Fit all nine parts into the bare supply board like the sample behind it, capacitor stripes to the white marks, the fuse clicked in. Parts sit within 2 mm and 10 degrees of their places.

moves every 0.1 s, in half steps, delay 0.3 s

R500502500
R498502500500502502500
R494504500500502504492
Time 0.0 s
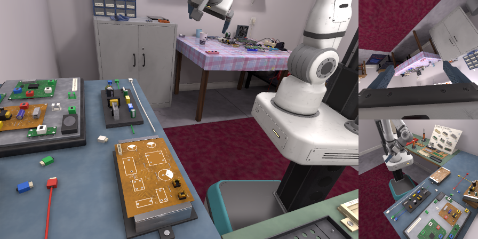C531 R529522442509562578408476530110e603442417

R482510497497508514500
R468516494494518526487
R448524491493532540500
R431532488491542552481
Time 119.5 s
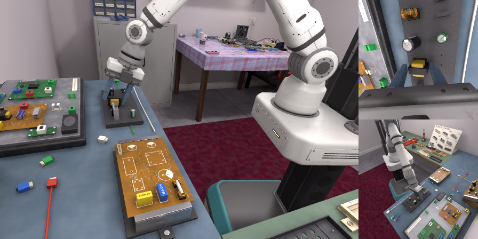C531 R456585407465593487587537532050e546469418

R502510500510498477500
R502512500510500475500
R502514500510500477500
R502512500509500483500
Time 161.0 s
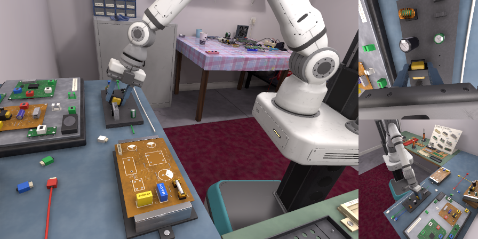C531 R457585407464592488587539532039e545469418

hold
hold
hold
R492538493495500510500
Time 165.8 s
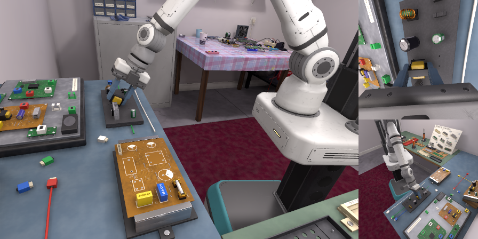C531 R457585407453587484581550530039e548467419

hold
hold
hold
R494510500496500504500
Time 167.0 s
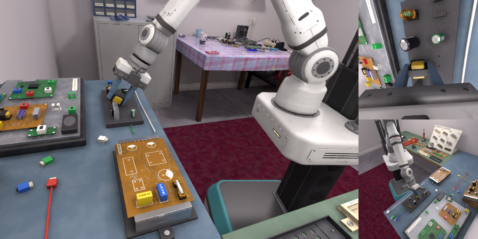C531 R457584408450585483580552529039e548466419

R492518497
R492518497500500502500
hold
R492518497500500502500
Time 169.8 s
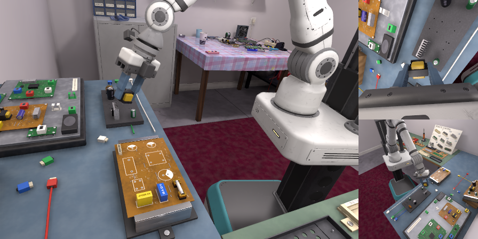C531 R472570381465593486553532578039e562457409

R570522376522420475500
R561532394516430477500
R547540417509446481500
R529536448505464488500
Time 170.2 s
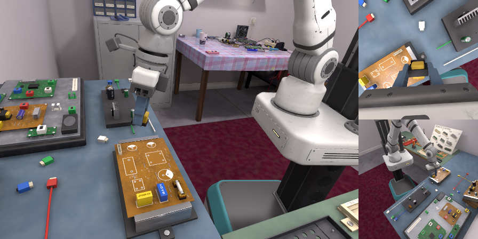C531 R489571351489599495494504600039e563461392

R514524475502482494500
R505512490
hold
hold
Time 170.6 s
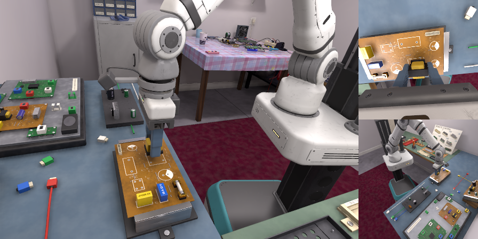C531 R496577339499600499467501594039e560466384

hold
R502502502
R504506502498498498500
R506508502
R506510502498500498500
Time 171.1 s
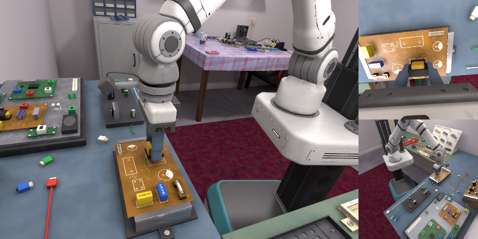C531 R496578338500600499466501594039e559467383

R504510502
R500510502
R500510500
R500510498
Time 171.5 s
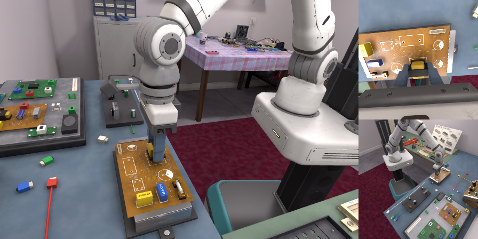C531 R497580339501600497465503594039e559467383

R500512500
R500508500
R500504500
hold
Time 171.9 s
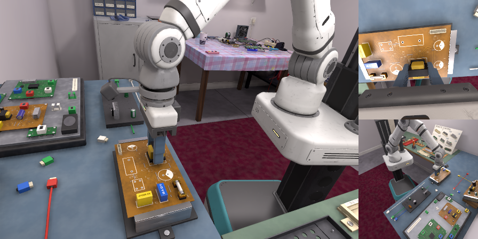C531 R497581339501600498465503594039e559468383

hold
R500504500500500500510
R500504500500500500509
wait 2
R500500500
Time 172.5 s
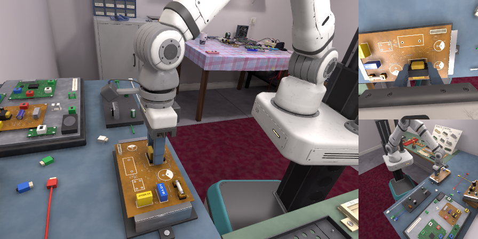C531 R497581339501600498465503594039e558468382

R500494500
R500486500
R500468502
R500454506500504500497
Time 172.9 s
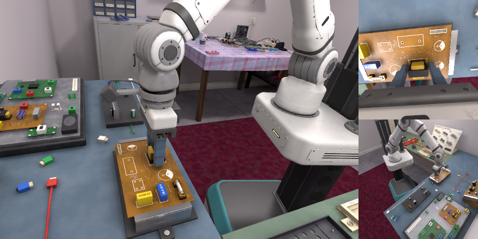C531 R497581339501600498465503594048e558468382

R495454516500514502497
R488466533498528506500
R476482559499548510492
R467494582501568514482
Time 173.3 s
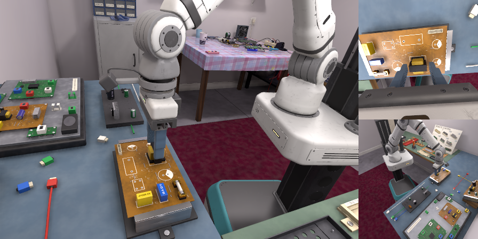C531 R497575339501600498466503594048e561465384

R458502597503584518500
R455504605505592520500
R453502609509596519500
R453506609513596519500
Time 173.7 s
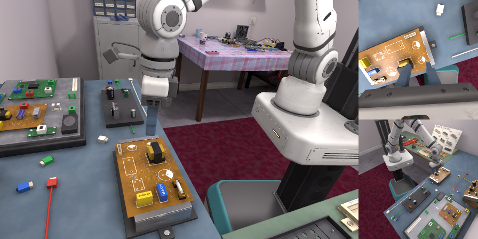C531 R492570350493600498499502600029e563461391

R455516605517592515500
R460526596517582513500
R467534576515566509500
R477536553512546507500
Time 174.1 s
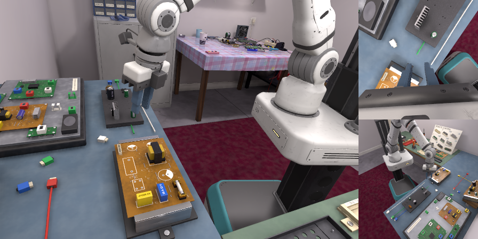C531 R483570373483598513562500578027e562460397

R488526527508526503500
R495516512
R500506504500504500500
hold
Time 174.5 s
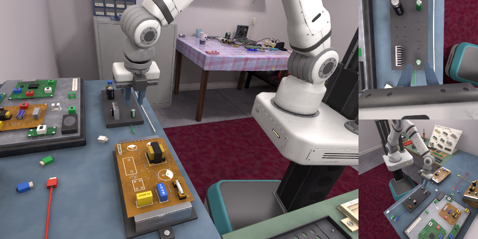C531 R475577390488594531593500538027e552467398

R500502500500500500500
hold
hold
R502504498
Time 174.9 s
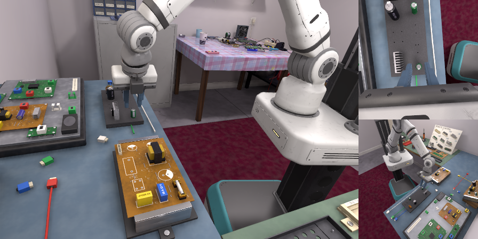C531 R475578391489594532594499535027e551467398

R502510498
R502518500
R502526500500500502500
R502530500
R500528498
R498520500
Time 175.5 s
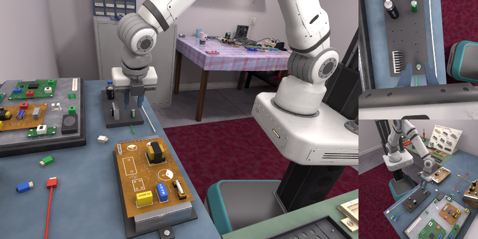C531 R475580391489594532594499535027e551468397

R500510500500500500473
R500504500
hold
hold
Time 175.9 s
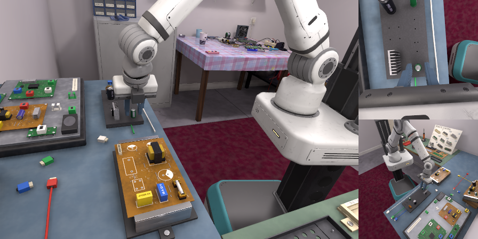C531 R475585391488594532594500535027e549470396

hold
R500496500
R500486500500498500500
R502466498500496500500
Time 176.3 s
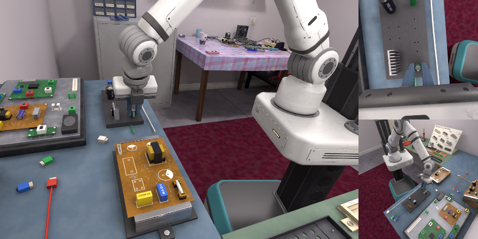C531 R475585391488594532594500535014e549470396

R504448496500490500500
R507438488502474500500
R509442481502456500500
R514462471500438500500
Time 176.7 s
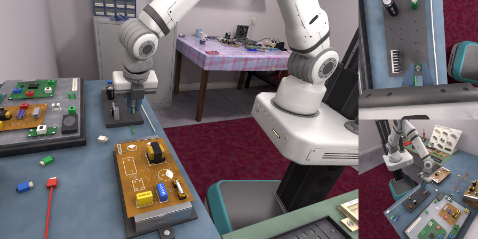C531 R475580390487594532593500537014e550468397

R516480467500424500500
R518494463500418500500
R519500461500416498500
R519502461500414498500
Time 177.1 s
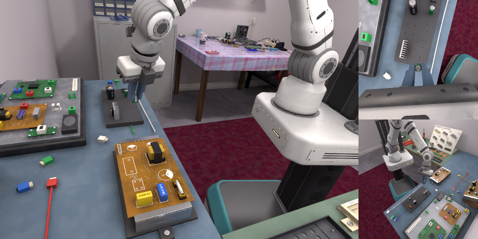C531 R478569385474594524568500573014e562459399

R517502461500414500500
R516502463500418500500
R516502465500420500500
R516502467500422500500
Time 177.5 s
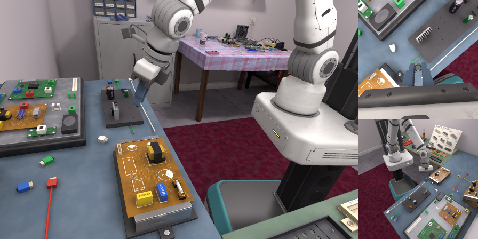C531 R481569377466594507520500598014e567456401

R516502467500424500500
R516502465500422500500
R516502463500420500500
R516502463500418500500
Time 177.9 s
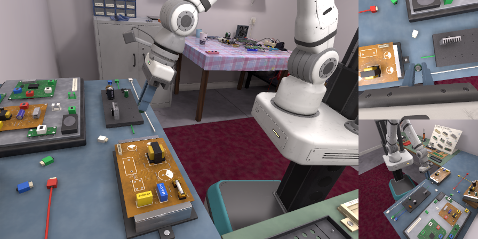C531 R485569369468594485458500591014e569454403

R518502463500414500500
R518504463498412500500
R519504461498412500500
R517508461500416500500
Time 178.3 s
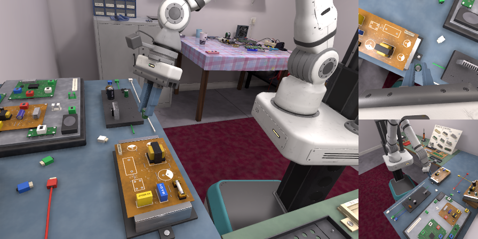C531 R488569362480594472419500558014e568454404

R516518463500420500500
R516528471500430500500
R511534479500446500500
R507530484500466500500
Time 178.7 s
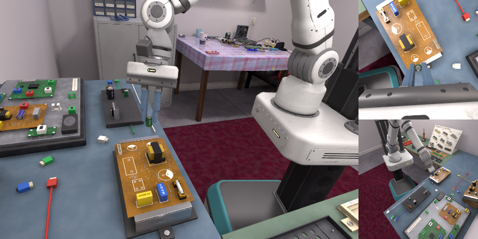C531 R492570354501593465400501500014e562458402

R503522492500484500500
R502512498500494500500
hold
hold
